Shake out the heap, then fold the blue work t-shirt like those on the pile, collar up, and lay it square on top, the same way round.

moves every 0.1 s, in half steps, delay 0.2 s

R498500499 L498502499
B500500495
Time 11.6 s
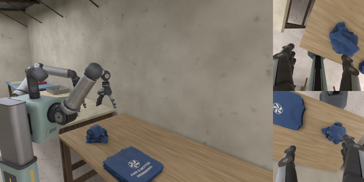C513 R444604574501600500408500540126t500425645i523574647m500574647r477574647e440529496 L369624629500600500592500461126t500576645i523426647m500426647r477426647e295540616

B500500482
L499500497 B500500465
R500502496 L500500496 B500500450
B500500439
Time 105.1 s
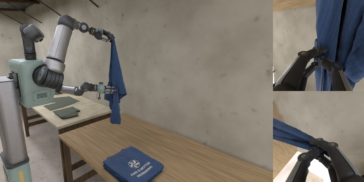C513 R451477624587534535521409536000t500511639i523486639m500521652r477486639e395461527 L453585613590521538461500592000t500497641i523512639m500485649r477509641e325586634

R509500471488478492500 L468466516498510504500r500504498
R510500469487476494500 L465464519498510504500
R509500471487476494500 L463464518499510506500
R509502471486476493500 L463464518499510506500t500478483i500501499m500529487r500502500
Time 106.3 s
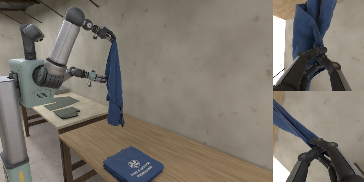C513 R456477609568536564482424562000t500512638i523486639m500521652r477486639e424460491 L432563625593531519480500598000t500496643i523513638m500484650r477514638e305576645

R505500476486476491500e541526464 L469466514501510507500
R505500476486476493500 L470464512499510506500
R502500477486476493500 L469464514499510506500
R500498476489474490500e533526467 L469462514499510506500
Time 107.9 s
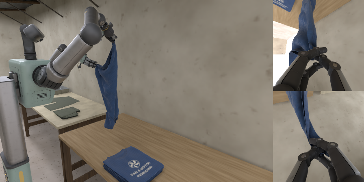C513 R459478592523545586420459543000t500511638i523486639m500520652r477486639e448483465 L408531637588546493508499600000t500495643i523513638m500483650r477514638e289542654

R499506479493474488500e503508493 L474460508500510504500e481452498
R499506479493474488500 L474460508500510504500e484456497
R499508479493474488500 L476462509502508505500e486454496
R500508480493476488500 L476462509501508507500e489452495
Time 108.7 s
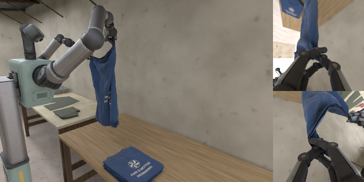C513 R459481584500553585403478513000t500511638i523486639m500521652r477486639e450487461 L398514641582553481522500597000t500495643i523513638m500484650r477514638e283522652

R498510481496474489500i500499499 L479460508502508505500e499452488
R498512481497472488500 L479458508502508505500e500452487
R500512482497474488500 L480460506502508505500r500501500e502452486
R500512482496474489500 L481460507502508505500e505450485
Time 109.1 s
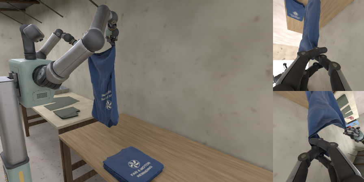C513 R458484581488556582401487494000t500511638i523486639m500521652r477486639e450488460 L393505643579557477528500596000t500495642i523513638m500483650r477514638e283512650

R498514481496472489500 L481458507502508505500t500479483e504450482
R497516483498474490500 L480458506502508505500e506446478
R497514483498474490500 L480460504502508505500e506442474
R498510486498478490500 L483466503503506504500e503448475
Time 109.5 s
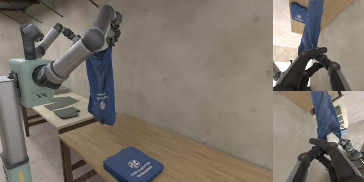C513 R458487577476559577403495475000t500512638i523486638m500521652r477486639e450487461 L389496645575560472534500594000t500494642i523513638m500483651r477515639e284501646

R497508488499484493500 L488476501503504504500e501460478
L493488501e501480487
Le500494496
R499500497498500499500
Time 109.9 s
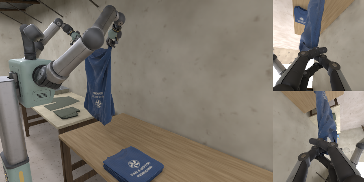C513 R458489575469561573408500461000t500511638i523486638m500521652r477486639e450486462 L387489645573562470538500592000t500493642i523513638m500483651r477515638e284493642

R498500499
hold
hold
hold
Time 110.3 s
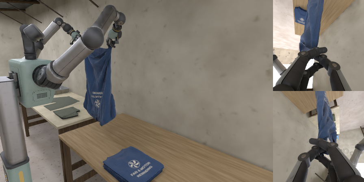C513 R458489575470562572408500461000t500512638i523486638m500521652r477486639e449485462 L387489646572562470538500592000t500494641i523513638m500483651r477515638e284492642

hold
R496502498
hold
hold
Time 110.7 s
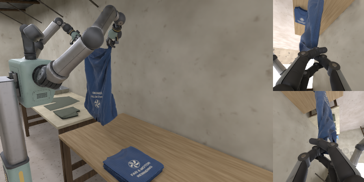C513 R458489575470562572408500461000t500512638i523486638m500521652r477486639e449485462 L387489646572562470538500592000t500494642i523513638m500483651r477515638e284492642

hold
hold
hold
hold
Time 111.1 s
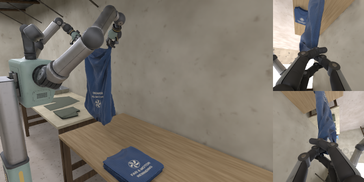C513 R458489575470562572408500461000t500511638i523486638m500521652r477486639e449485462 L387489646572562470538500592000t500493641i523513638m500482651r477515638e284492642

hold
Lt500480484
hold
hold
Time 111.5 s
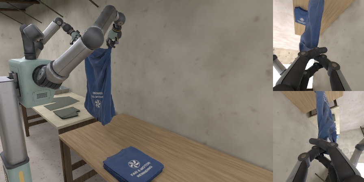C513 R458489575470562572408500461000t500512638i523486638m500521652r477486639e449485462 L387489646572562470538500592000t500493641i523513638m500482651r477515638e284492642

hold
hold
hold
hold
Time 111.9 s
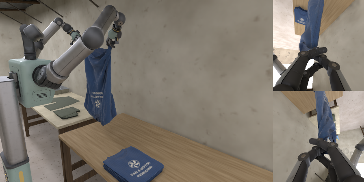C513 R458489575470562572408500461000t500512638i523486638m500521652r477486639e449485462 L387489646572562470538500592000t500493641i523513638m500482651r477515638e284492642

hold
Li500501500
hold
hold
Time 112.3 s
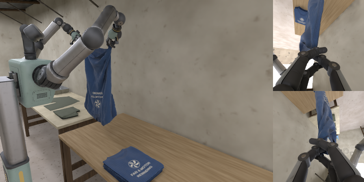C513 R458489575470562572408500461000t500511638i523486638m500521652r477486639e449485462 L387489646572562470538500592000t500493641i523513638m500482651r477515638e284492642

hold
hold
hold
hold
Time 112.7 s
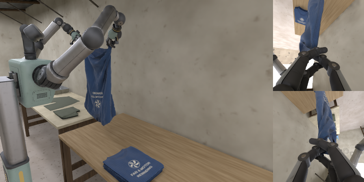C513 R458489575470562572408500461000t500512638i523486638m500521652r477486639e449485462 L387489646572562470538500592000t500493641i523514638m500482651r477515638e284492642

Lm500534485
hold
hold
hold
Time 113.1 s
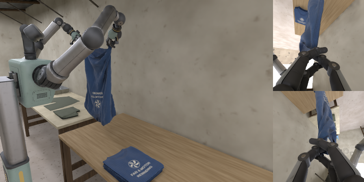C513 R458489575470562572408500461000t500511638i523486638m500521652r477486639e449485462 L387489646572562470538500592000t500492641i523514638m500482651r477515638e284492642

hold
hold
Lt500483487
hold
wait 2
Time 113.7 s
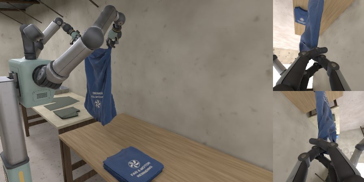C513 R458489575470562572408500461000t500512638i523486638m500521652r477486639e449485462 L387489646572562470538500592000t500490639i523514638m500481651r477515638e284492642

hold
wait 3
R504500497502502501500 L498500504499498497500t500485486
R512498499505504503500 L498498508498496495500e487506500
R520496500508508502500 L499496515497492492500e480508500
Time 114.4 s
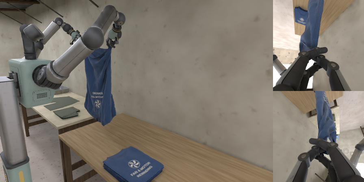C513 R458489575470562572408500461000t500511638i523486638m500521652r477486639e449486462 L387489646573562470538500592000t500489639i523514638m500481652r477515638e284493642

R527494499508512502500 L502494519498490490500t500485488e481510502
R527494499510512502500 L502494523498488490500e483512503
R527494499510512502500 L503494521496488489500e483512503
R522496499507508503500 L503496517497490492500e486510502
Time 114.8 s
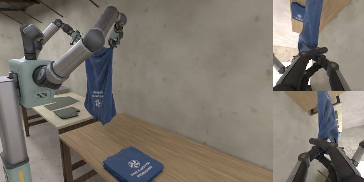C513 R463488575474557578405500468000t500512638i523486638m500521652r477486639e451489460 L388488650578557474532499595000t500489639i523514638m500482651r477515638e280495642

R519514502505506503500 L503514517498494495500e485514504
R528604520 L520604527e474564523
R537686535 L536686537499498497500e466604535
R527648528502500501500 L529648527e474580523
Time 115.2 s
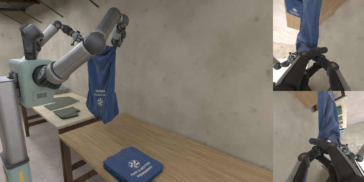C513 R468490576477553582404500473000t500512638i523486638m500521652r477486639e454495458 L389490655582553478526499596000t500489639i523514638m500481652r477515638e276501644

R506538507 L506538507t500486487e491520505
R475398473 L472398476e513450486
R455312450 L452310456e532400469
R461354460 L461352462t500486488
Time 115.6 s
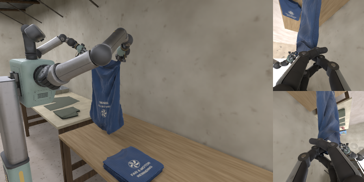C513 R474511581477553582404499474000t500511638i523486638m500521652r477486639e456501456 L394511660582553478526500597000t500488638i523514638m500481652r477515638e273507646

R489464490 L488464488
R528608531497500501500 L529610527
R545694550 L549694547
R533654533e527568484 L533656533
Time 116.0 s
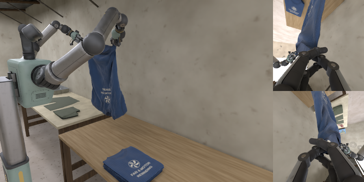C513 R467489575478552582404501473000t500512638i523486638m500521652r477486639e454496458 L388489653583552479526499597000t500489638i523514638m500481652r477515638e276501644

R504540502e504516491 L503540504
R470396466e481456502 L468396469e509448485
R453312449e463414518 L449310454e531398468
R464354463 L464354463e531416472
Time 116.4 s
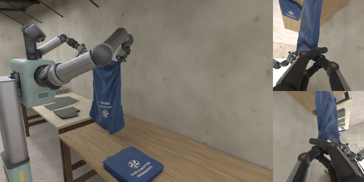C513 R474511581477553582404499473000t500511638i523486638m500521652r477486639e457501456 L394511660582553478526500597000t500488638i523514638m500481652r477515638e274507646

R489452490 L490452489
Lt500488490
hold
hold
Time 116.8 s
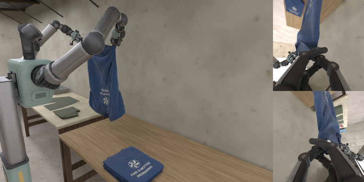C513 R467486575478553582404500473000t500512638i523486638m500521652r477486639e452491459 L388486653582552478526500597000t500488637i523514638m500482652r477515638e277497642

hold
hold
hold
hold
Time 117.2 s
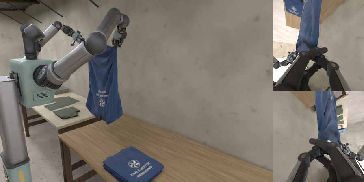C513 R468487575477553582404500473000t500512638i523486638m500521652r477486639e452491458 L388487654582552478526500597000t500488637i523514638m500482652r477515638e277497642

L499504502
hold
hold
Lt500488490
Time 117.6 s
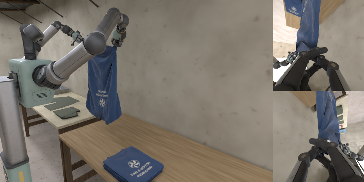C513 R468487576477553582404500473000t500511638i523486638m500521652r477486639e452491459 L389487655582552478526500597000t500487637i523514638m500481652r477515638e277497642

hold
hold
hold
hold
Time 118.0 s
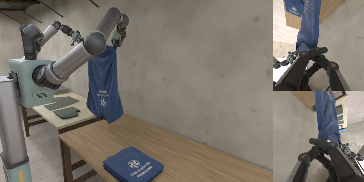C513 R468487575477553582404500473000t500512638i523486638m500521652r477486639e452491459 L388487654582552478526500597000t500488637i523514638m500482652r477515638e277497642

hold
hold
hold
hold
